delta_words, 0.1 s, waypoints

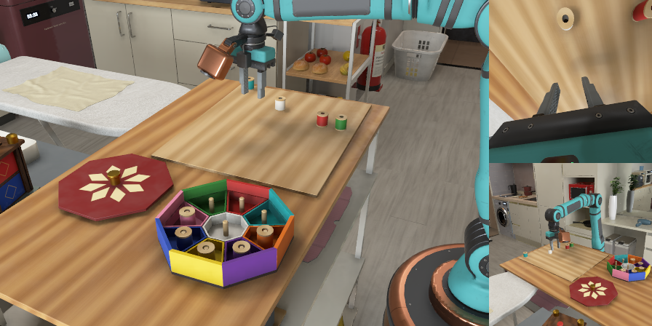R 11 484 1167, 0 100 0, 79 0 -62, 43. Base. Camera 579, -1 52 86, 100 2 0

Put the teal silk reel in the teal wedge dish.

R left 4 down 1 away 93 tipaway 0 B500501500
